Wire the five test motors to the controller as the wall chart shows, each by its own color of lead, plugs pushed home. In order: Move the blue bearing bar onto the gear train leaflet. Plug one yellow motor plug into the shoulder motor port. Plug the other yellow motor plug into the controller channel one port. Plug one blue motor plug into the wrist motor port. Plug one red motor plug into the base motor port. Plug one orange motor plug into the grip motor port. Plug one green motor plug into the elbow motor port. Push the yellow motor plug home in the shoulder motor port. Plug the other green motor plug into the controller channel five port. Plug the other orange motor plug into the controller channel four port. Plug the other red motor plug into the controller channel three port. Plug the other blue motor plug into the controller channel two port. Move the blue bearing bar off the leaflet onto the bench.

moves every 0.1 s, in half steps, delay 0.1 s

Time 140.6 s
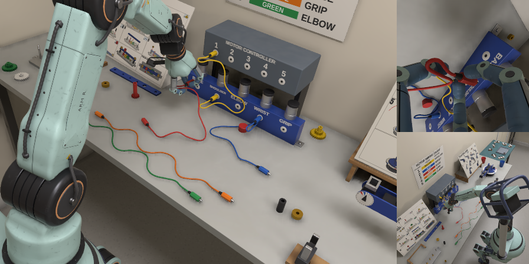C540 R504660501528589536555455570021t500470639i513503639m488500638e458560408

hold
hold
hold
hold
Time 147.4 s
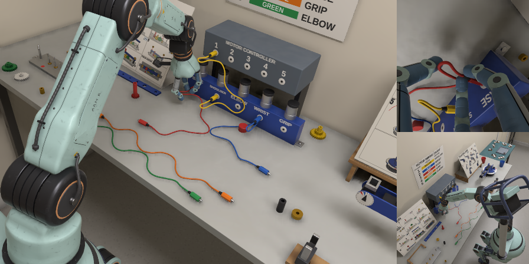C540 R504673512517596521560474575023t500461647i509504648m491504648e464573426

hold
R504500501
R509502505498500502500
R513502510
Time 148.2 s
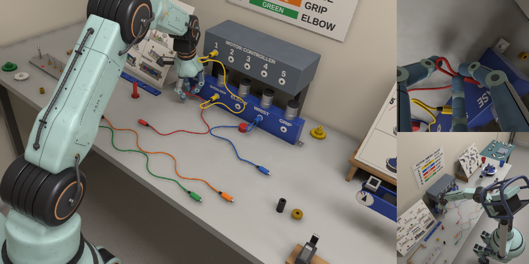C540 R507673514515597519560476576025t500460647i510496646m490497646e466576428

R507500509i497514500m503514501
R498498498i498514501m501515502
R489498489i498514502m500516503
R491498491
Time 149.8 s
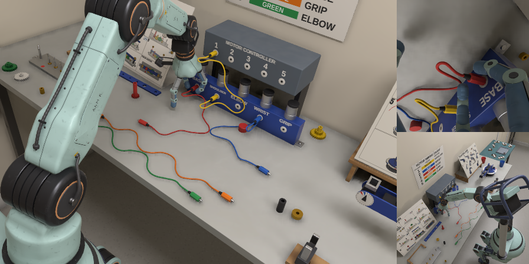C540 R506673512516597520560475576077t500411639i522513647m478513647e465574427

Rt500492497
Rt500493497
Rt500493497m500500499
Rt500493497
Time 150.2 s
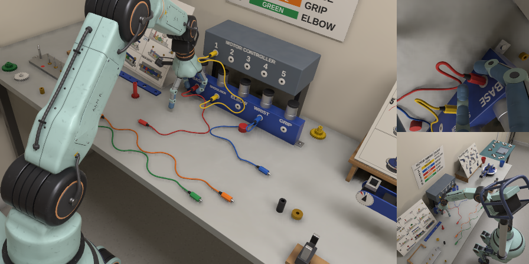C540 R506673512516597520560475576085t500401636i523513647m477513647e465574427

R500498498t500494497
R493484493t500493495
R486464482t500492494
R471444463498500500500
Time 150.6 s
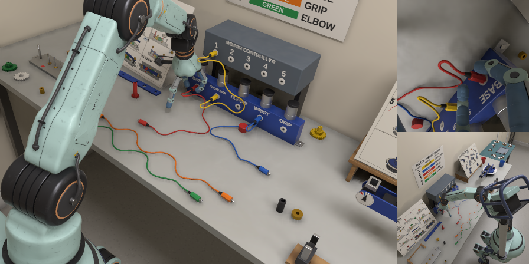C540 R505670511516597520560475576091t500392631i523513647m477513646e465573426

R459430449496500502500t500495495
R459416449t500494494
R464406456496500502500t500495495
R476396471t500495496
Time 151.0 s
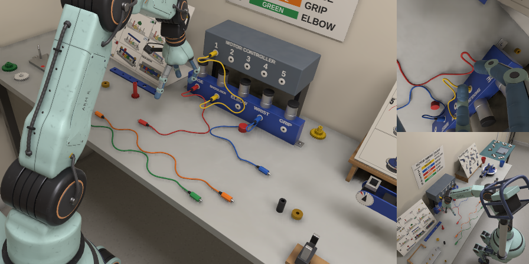C540 R497654501515597519560476576095t500385625i523513647m477513646e459563414

R486392486500496500500t500498498
R474406489500478500500
R458430487500460500500
R448462484498452500500
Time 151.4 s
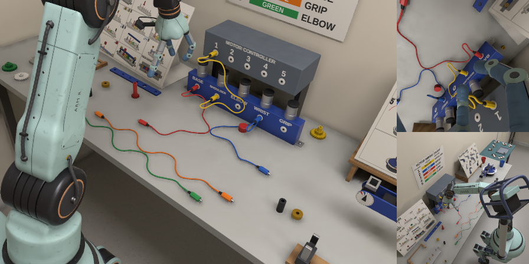C540 R491633497513597520551476582097t500382622i523513647m477513646e454557404

R445488483496448500500
R443500483496446500500
R443502483496446502500
R443500481496446502500
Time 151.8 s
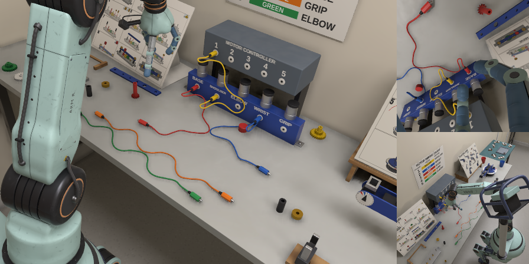C540 R479630493504597522515477596097t500382622i523513647m477513646e451554397

R445500483496446500500
R443502483496446500500
R443500483496446500500
R443500481496446499500
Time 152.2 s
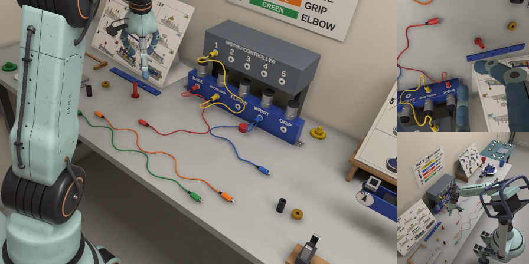C540 R466630489496598520475480595097t500382622i523513647m477513646e450553393

R443502483496446499500
R441508483496446500500
R441520483496448500500
R446552485498458500500
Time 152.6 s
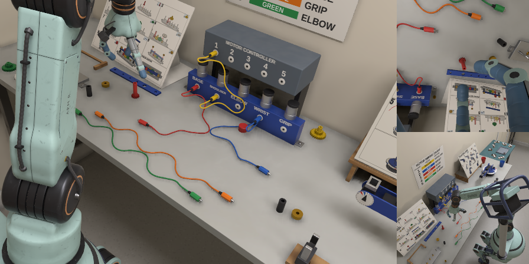C540 R453631485490598514438482577097t500382622i523513647m477513646e448552391

R452586486498470500500
R462606489498482500500
R471608492500490500500
R477600493
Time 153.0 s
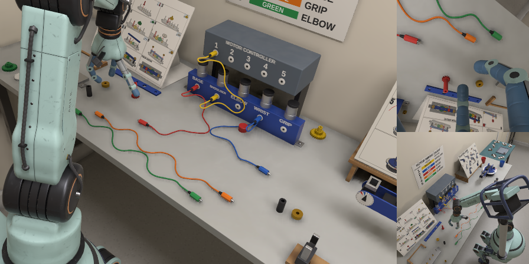C540 R443650482488599511424484563097t500382622i523513647m477513646e448553394

R479588493500496500500
R483570496
R490552497
R494528497
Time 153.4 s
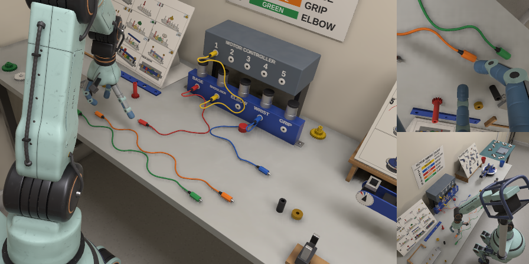C540 R439668481488599510422484561097t500382622i523513647m477513646e448555402

R498508498
hold
hold
R500514498500502502500
R500528496500504502500
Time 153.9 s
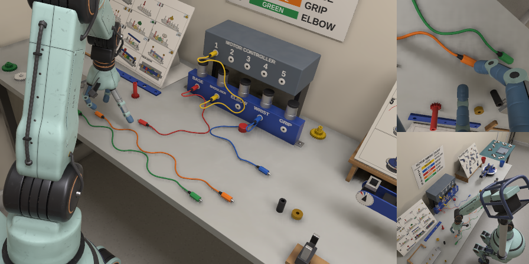C540 R439670481488599510422484561097t500382622i523513647m477513646e448556404

R500532496500506500500
R498528496500506500500
R498526496
R500522496
